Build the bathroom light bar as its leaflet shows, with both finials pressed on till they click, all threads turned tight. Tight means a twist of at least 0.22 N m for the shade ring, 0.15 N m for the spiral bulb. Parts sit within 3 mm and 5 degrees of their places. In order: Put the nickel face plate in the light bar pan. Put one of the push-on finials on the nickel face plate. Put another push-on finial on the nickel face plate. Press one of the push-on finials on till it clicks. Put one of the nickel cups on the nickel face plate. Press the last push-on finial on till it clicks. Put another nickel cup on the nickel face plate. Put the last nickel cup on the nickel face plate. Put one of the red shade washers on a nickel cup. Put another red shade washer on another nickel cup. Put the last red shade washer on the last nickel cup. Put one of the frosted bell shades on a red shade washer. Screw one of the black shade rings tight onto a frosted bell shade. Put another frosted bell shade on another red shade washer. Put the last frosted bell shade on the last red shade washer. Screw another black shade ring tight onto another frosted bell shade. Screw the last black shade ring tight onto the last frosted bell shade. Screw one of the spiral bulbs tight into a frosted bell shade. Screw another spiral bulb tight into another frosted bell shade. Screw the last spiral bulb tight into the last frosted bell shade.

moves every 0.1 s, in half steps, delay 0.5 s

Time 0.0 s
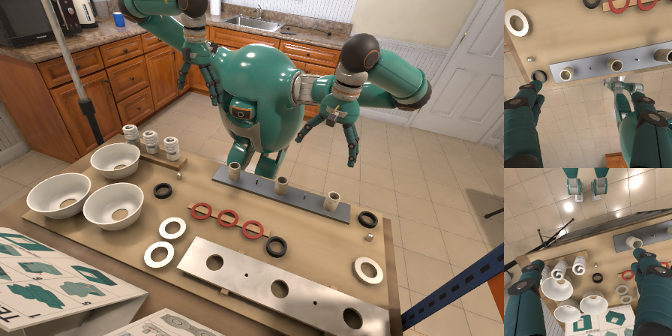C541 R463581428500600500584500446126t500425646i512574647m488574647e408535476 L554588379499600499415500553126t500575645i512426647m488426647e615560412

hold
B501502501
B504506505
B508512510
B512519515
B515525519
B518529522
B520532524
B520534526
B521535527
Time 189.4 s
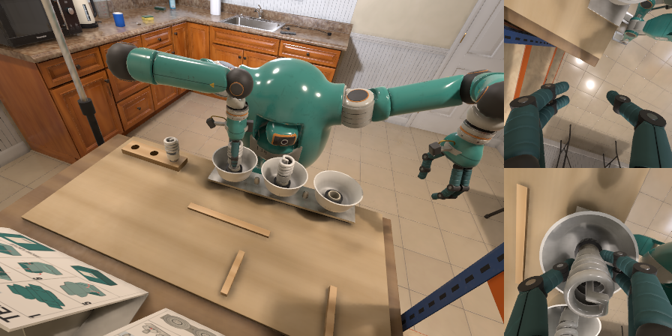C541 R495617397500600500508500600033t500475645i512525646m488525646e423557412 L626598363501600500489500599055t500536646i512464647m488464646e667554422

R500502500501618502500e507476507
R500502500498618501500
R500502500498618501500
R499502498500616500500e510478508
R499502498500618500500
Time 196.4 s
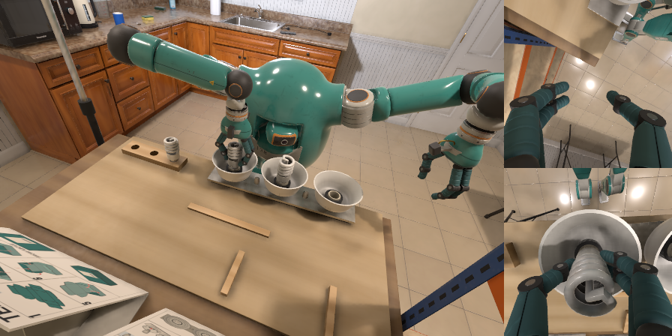C541 R495618397500600500585500447033t500475645i512525646m488526646e425546417 L626598363501600500489500599055t500536646i512464647m488464646e667555422

R499500498498620501500t500515495i500490497m500490497
R499500498498620501500
R497500499500620500500e512476511
R497500499501614502500t500511497i500493498m500493498
R497500499501594502500t500504499i500498499m500498499
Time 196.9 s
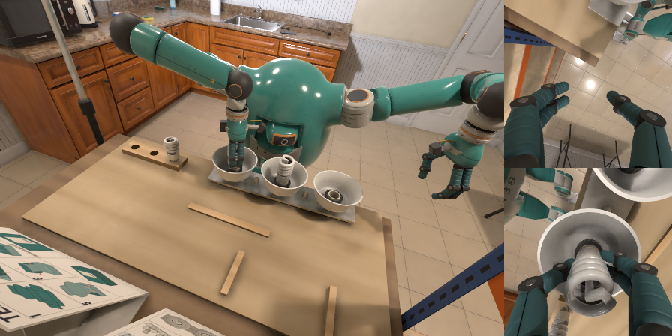C541 R496618397500600500502500400033t500475645i512524646m488525646e426542418 L626598363500600500489500599055t500536646i512464647m488464646e667554423

R497500499500564500500t500499500i500501500m500501500
R497500499500512500500t500498500i500502500m500502500
R498500501500460500500t500497500i500503500m500503500
R498500501500420500500t500497500i500504500m500504500e492514495
R499500503500394500500
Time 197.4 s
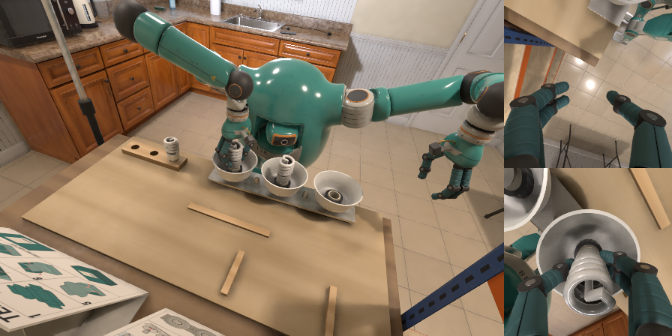C541 R496618397500600500411500453033t500474645i512524646m488525646e430535421 L626598363501600500489500599055t500536646i512464647m488464646e667554422

R501500502500384500500m500501500e490518492
R500500500500382500500i500501500m500501500
R500500500500380500500t500499500i500501500
R497502499500380500500e489522493
R497500499500380500500
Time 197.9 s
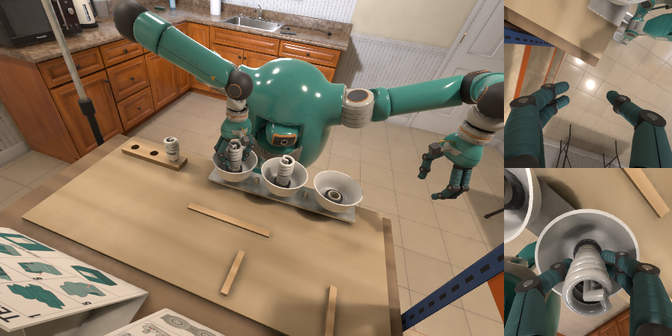C541 R496618397500600500414500449041t500470646i512528646m488529646e429535421 L626598363501600500489500599055t500536646i512464647m488464646e667555422

R500500500500382500500i500501501
R500500500502382499500e492522491
R499500498500382500500
R499500498500380500500e495520492
R500502500500382500500
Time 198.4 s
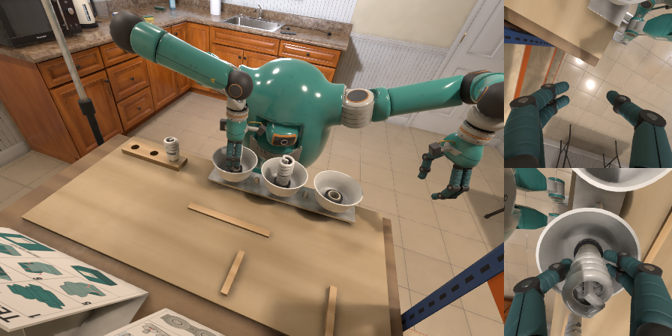C541 R495618397500600500507500400045t500468645i512530646m488530646e426541418 L626598363501600500489500599055t500536646i512464647m488464646e667555422

R500500500500382500500e496518493
R500500500500380500500
R502500499500380500500
R501500497500380500500e497516492
R501500497500382500500
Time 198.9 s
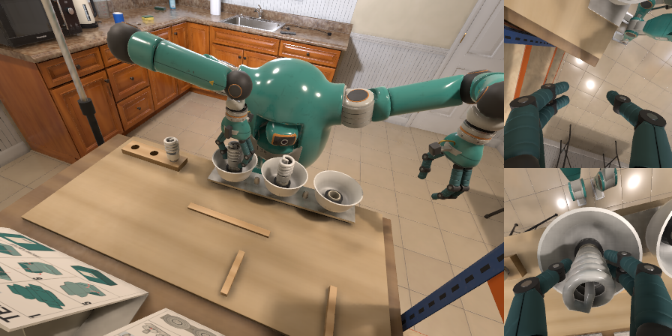C541 R495618397500600500596500473045t500468645i512531647m488530646e424549416 L626598363501600500489500599055t500536646i512464647m488464646e667554422

R502500499500382500500
R503502501500380500500e496522490
R500500500500382500500
R501500502500382500500e499518491
R503498501500380500500t500504500i500495500m500497501
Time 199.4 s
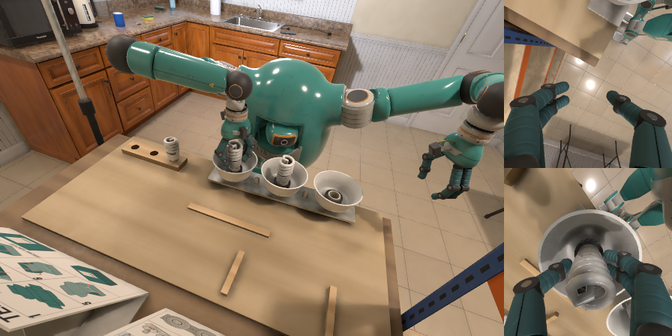C541 R495618397500600500575500566045t500468645i512531647m488530646e423553414 L626597363501600500489500599055t500536646i512464647m488464646e667554423

R501500502500380500500t500505500i500494500m500496501e499522491
R500500500500386500500t500505500i500494500m500495500
R500500500500406500500t500501500i500498500m500499500e500512496
R501500502502432499500t500508498i500494498m500494498
R500500500500464500500t500516495i500488496m500488497
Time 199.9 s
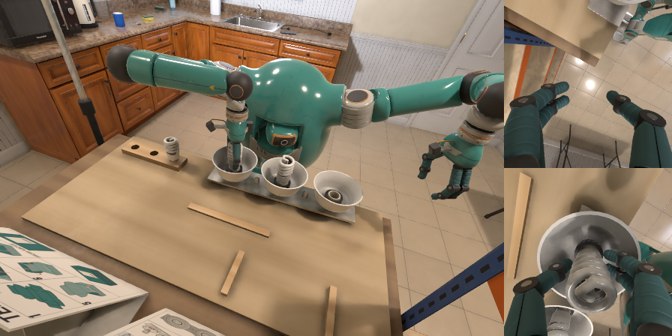C541 R496618397500600500463500593045t500468645i512531647m488530646e423560411 L626598363501600500489500599055t500536646i512464647m488464646e667555422

R500502500500488500500t500520493i500484495m500485496
hold
hold
R500500500500524500500t500517494i500486496
R500500500500552500500m500487497
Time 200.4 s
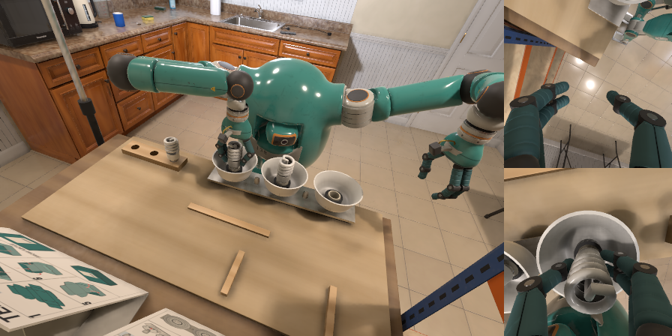C541 R496618397500600500406500534035t500473645i512525647m488526646e423563409 L626598363501600500489500599055t500536646i512464647m488464646e667554423

R500500500500584500500t500517495i500487497m500488497
R500500500500608500500t500516495e501476509
R500500500500616500500
R500502500500618500500t500515495i500488496
R500502500500620500500i500488497m500489497e500480507
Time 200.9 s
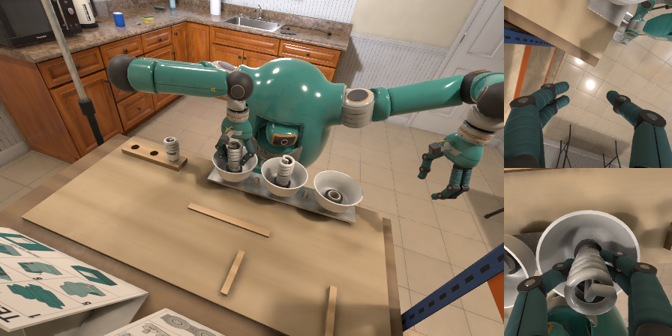C541 R496618397500600500408500538033t500474645i512524646m488525646e423563409 L626598363501600500489500599055t500536646i512464647m488464646e667554422

R500500500500620500500t500514496i500489497
R500502500498618501500
R500502500500618500500m500490497e504478510
R499500498500620500500
R500500500500620500500
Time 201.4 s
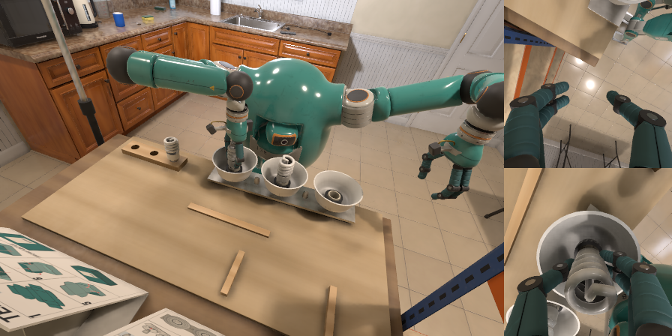C541 R495618397500600500478500597033t500475645i512524646m488525646e423559411 L626598363501600500489500599055t500536646i512464647m488464646e667554422

R500502500500618500500e505478508
R499502498500618500500
R499502498501620502500
R499502498501620502500e507476507
R499502498500618500500
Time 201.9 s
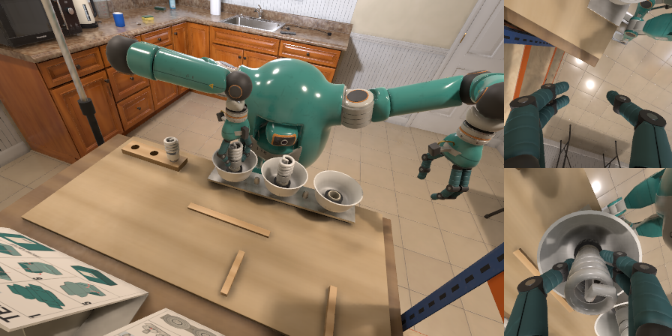C541 R495618397500600500578500562033t500474645i512524647m488525646e423553414 L626598363501600500489500599055t500536646i512464647m488464646e667555422

R499502498498618501500
R499502498500620500500
R499502498500620500500e508478509
R499502498500620500500
R499502498501618502500
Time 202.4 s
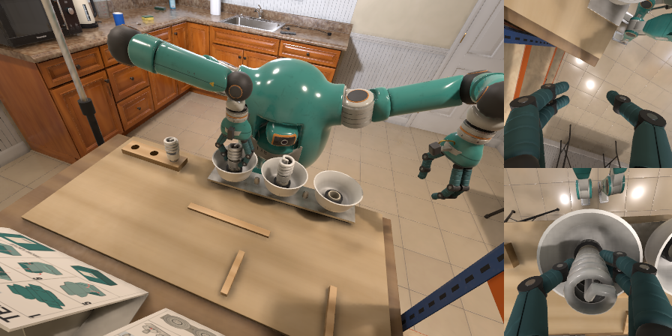C541 R495619397500600500591500457033t500474645i512524646m488525646e424547416 L626598363501600500489500599055t500536646i512464647m488464646e667555423

R499502498501618502500e511476507
R499502498500620500500
R499502498500620500500
R499502498500616500500t500510497i500492498m500493499e512476509
R499502498501596502500t500504499i500497499m500498499
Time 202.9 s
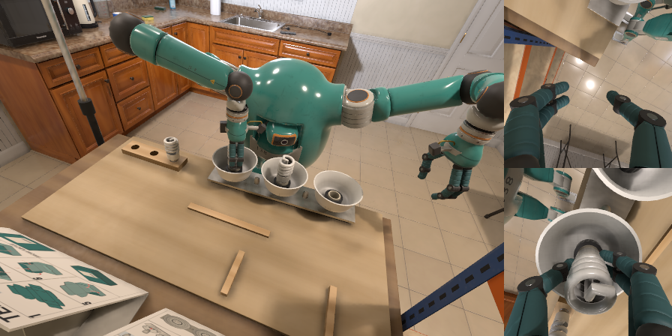C541 R496619397500600500491500400033t500474645i512524646m488525646e427541418 L626598363501600500489500599055t500536646i512464647m488464646e667555422

R498500501501566502500t500499500i500501500m500501500
R498500501500516500500t500498500i500502500m500502500
R498502501500468500500t500497500i500503500m500503500
R498502501500430500500t500497500i500504500m500504500
R500500500500406500500t500497500m500503500e491516494
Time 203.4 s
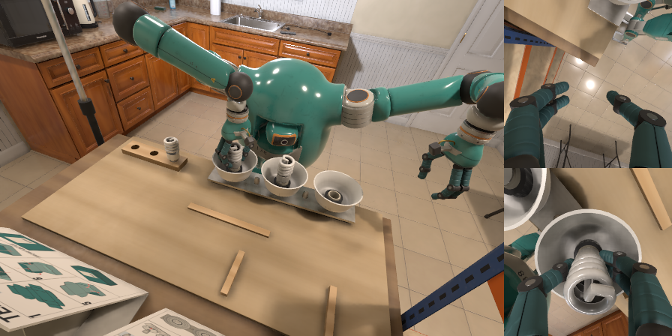C541 R496619397501600500412500453033t500474645i512524646m488525646e429536420 L626598363501600500489500599055t500536646i512464647m488464646e667554423

R500500500500398500500t500498500i500503500
R500500500500398500500i500502500
R500500500500398500500m500501500e490516495
R498500501500396500500
R498500501502398499500
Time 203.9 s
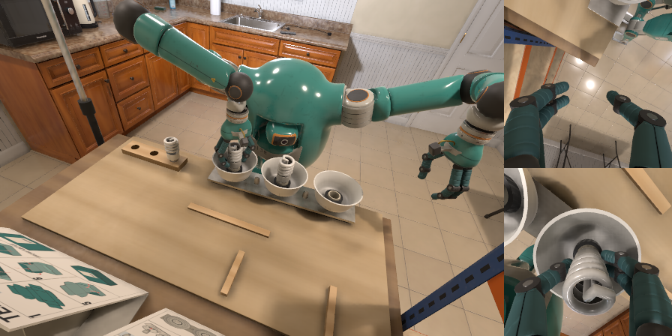C541 R496619397500600500411500454041t500470645i512527647m488528646e429536420 L626598363501600500489500599055t500536646i512464647m488464646e667554422

R500500500502398499500e491518494
R499500498500396500500
R499500498500396500500t500504500i500496500m500497500
R500500500500398500500t500505500i500495500m500496500e496516493
R500500500500400500500t500505500i500495500
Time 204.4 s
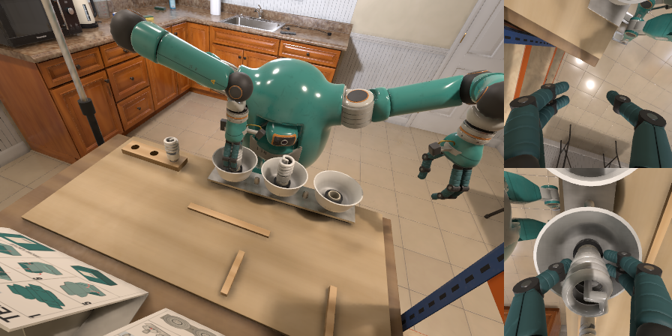C541 R495619397500600500497500400045t500468645i512530647m488530646e426542418 L626598363501600500489500599055t500536646i512464647m488464646e667555422

R500500500500420500500t500504500i500496500m500496500
R500500500500444500500t500503499i500497499m500498500
R499500498500488500500t500511497i500491498m500493499e501496502
R500500500500532500500t500518494i500486496m500488497
R500500500500568500500t500519493i500485495m500486496
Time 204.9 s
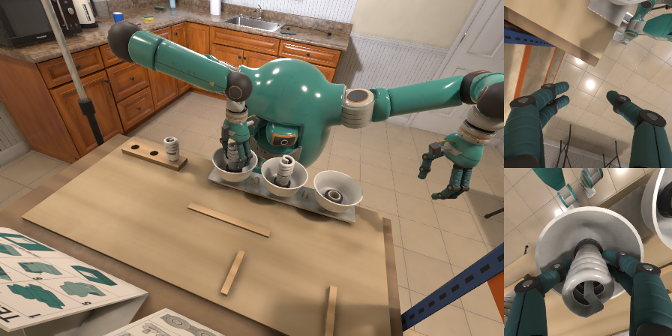C541 R495619397500600500580500440039t500472645i512527647m488528646e425547416 L626598363501600500489500599055t500536646i512464647m488464646e667555422

R500500500500590500500t500520493i500483495m500485496
R500500500500600500500e505480508
R500500500500602500500
R502500499500600500500
R501500497500600500500
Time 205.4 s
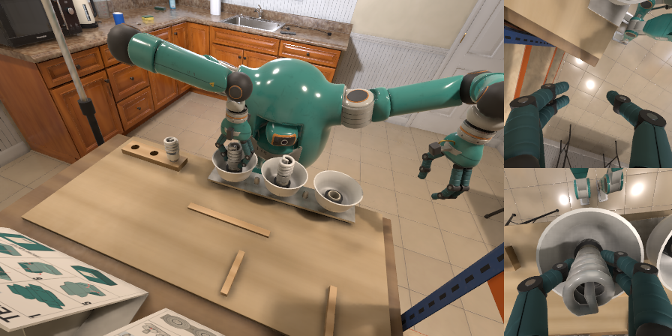C541 R495619397500600500591500459034t500475645i512526646m488525646e424547416 L626597363501600500489500599055t500536646i512464647m488464646e667555423

R501500497500600500500e510478508
R499500498500598500500
R499500498500580500500
R499500498500558500500
R499500498500538500500
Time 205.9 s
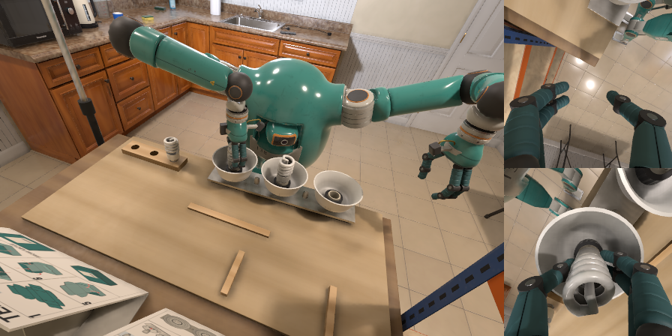C541 R495619397500600500525500403033t500475645i512525646m488525646e426543417 L626598363501600500489500599055t500536646i512464647m488464646e667555422

R499500498500522500500
hold
hold
R499498498t500516495i500488497m500489497
Rt500505499i500496499m500496499
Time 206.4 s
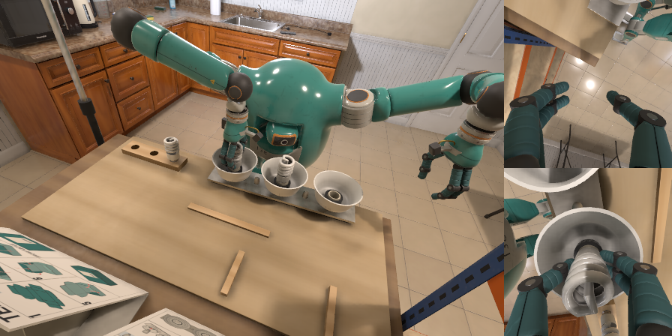C541 R496619397500600500450500414033t500474645i512524646m488524646e427539419 L626598363501600500489500599055t500536646i512464647m488464646e667555422

Rt500499500i500501500m500501500
R500494500t500498500i500502500m500502500
R500476500t500498500i500503500m500503500
R500454500t500497500i500504500m500504500
R500426500t500492499i500509500m500509500e502470529
R498402501t500491499i500508500m500508500e502466537
R493392504500492500500t500495500e496470540
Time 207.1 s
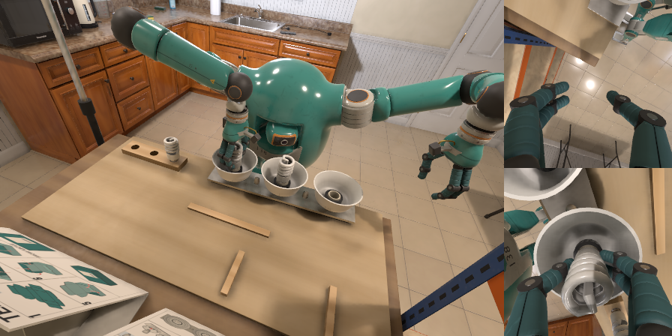C541 R496619397501600500442500419035t500473646i512525646m488525646e428539419 L626598363501600500489500599055t500536646i512464647m488464646e667555422

R479400508501480502500e487492532
R450438514501452502500i500501500e459524532
R419480522500422500500
R404506527500408500500
R405516528500408500500
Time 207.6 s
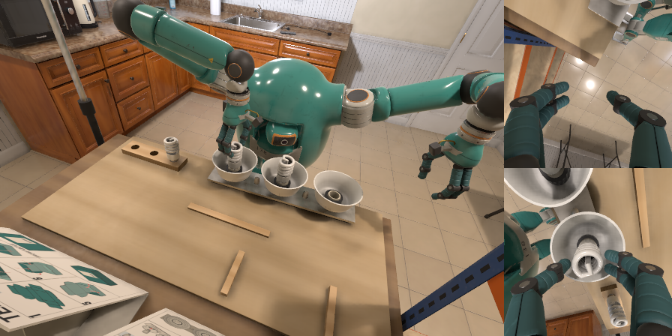C541 R496603397501600500441500419053t500464645i512534647m488533646e427533425 L626597363501600500489500599055t500536646i512464647m488464646e667554423

R406520527500408500500
R408524526501408502500
R409526528499408503500
R411526527498410501500
R416534524500416500500
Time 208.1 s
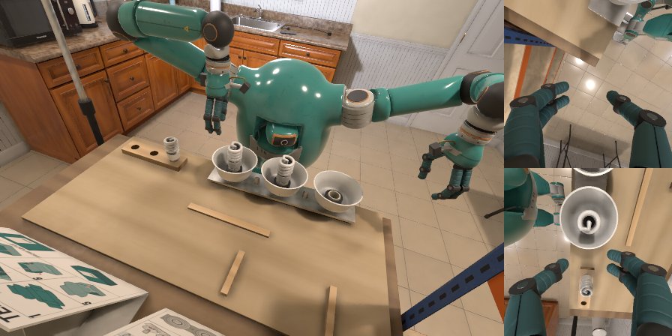C541 R480590402501600500489500401056t500462646i512536647m488536646e415540438 L626598363500600500489500599055t500536646i512464647m488464646e667555422

R422544522500422500500
R446544515501444502500
R472536508499468503500
R489522502498486501500
hold
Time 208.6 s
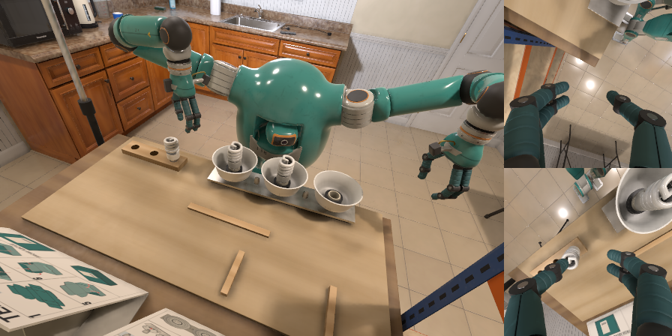C541 R454596409501600499568499426056t500462646i512536647m488536646e404554462 L626598363500600500489500599055t500536646i512464647m488464646e667555423

hold
R500500500
hold
hold
R501516497
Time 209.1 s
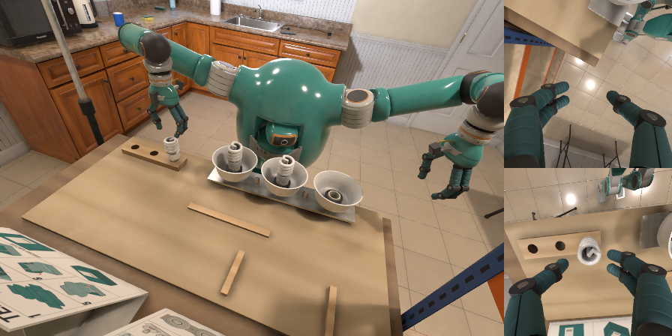C541 R442606413500600500592500462056t500462646i512536647m488536646e403559476 L626598363500600500489500599055t500536646i512464647m488464646e667555423

R501534494
R500552496
R501564497
R500568500
R500566500t500504500i500496500m500496500
R500552500500500500500t500512500i500488500m500488500
R500536500t500512500
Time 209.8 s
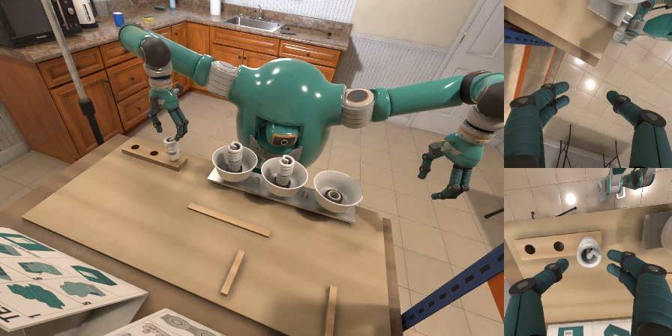C541 R442610413500600500592500462056t500462646i512536647m488536646e403559476 L626598363501600500489500599055t500536646i512464647m488464646e667555422

R500516500t500505499i500496500m500496500
Rt500512497i500491498m500491498
Rt500519493i500485495m500486496
Rt500519493i500484495m500485496
Rt500519493i500483495m500484495
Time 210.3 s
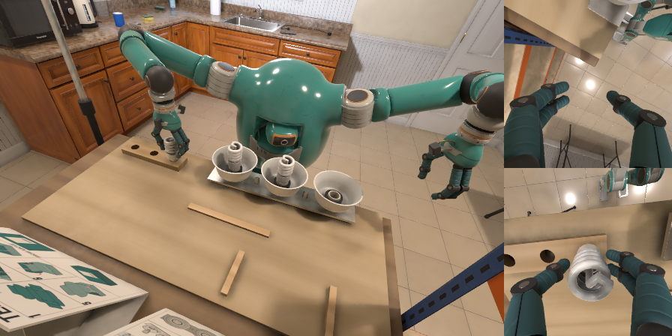C541 R442627413500600500592500462048t500467646i512532647m488532646e402560475 L626598363501600500489500599055t500536646i512464647m488464646e667555422

hold
hold
R500496500m500485496
R500478500
R503454498500498500500
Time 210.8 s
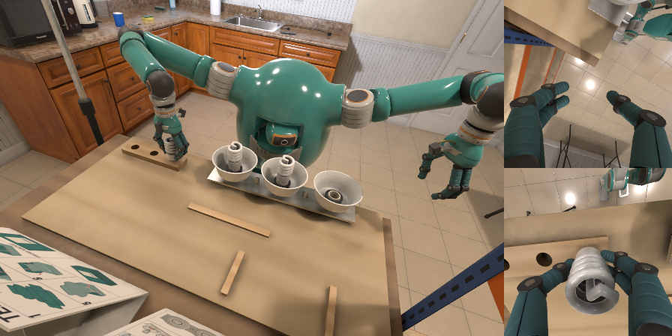C541 R442629413500600500592500462033t500475645i512526646m488525646e402561475 L626598363501600500489500599055t500536646i512464647m488464646e667555422

R522430494500484500500
R544414487500468500500
R570416480500452500500e505474421
R589424473500440500500e512462398
R598426472501432502500e525450388
R600428471503432501500
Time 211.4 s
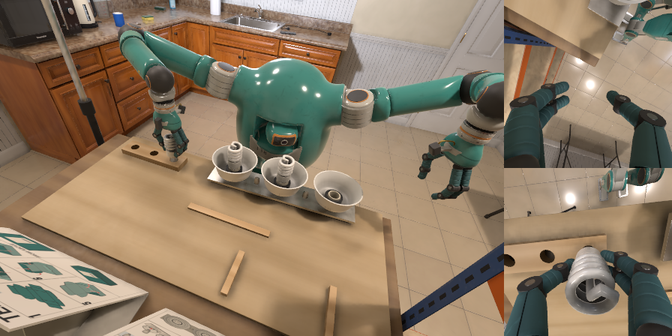C541 R443622412500600500593500464033t500475645i512525646m488525646e402560474 L626598363501600500489500599055t500536646i512464647m488464646e667555422

R600428471502432499500
R600432471499432498500
R606444470499428498500e570456400
R612460468500424500500e581464398
R617480465500420500500e589478398
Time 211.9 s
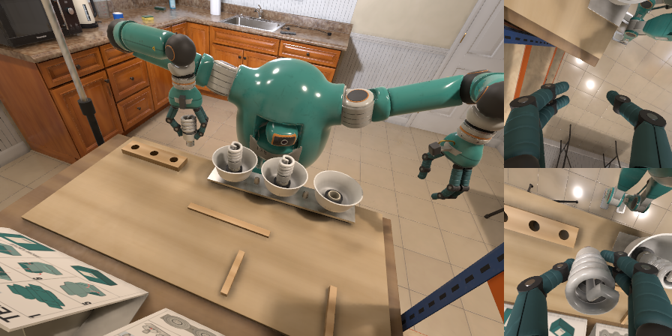C541 R462602406500600500600500508033t500475645i512525646m488525646e405552454 L626598363501600500489500599055t500536646i512464647m488464646e667554422

R619494464499418498500e596492401
R621500463499418498500e605500407
R619500464499418498500e609506418
R622502465500416500500e616510428
R622500465499418498500e617512442
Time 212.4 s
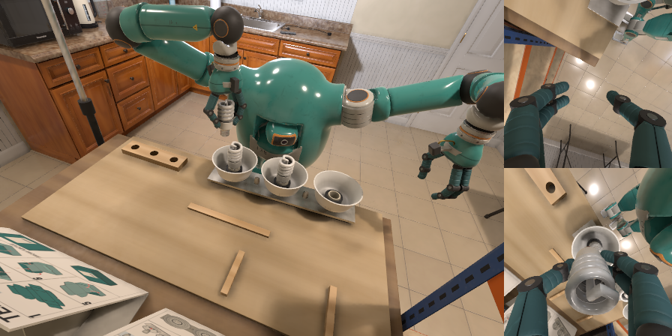C541 R490586398500600500572500569033t500475645i512525646m488525646e422540425 L626598363501600500489500599055t500536646i512464647m488464646e667555422

R620504466499418498500e615516454
R620510466499416498500e621522463
R617526465499418498500e619530471
R615538466499422498500e613534482
R611548466499424498500e611538490
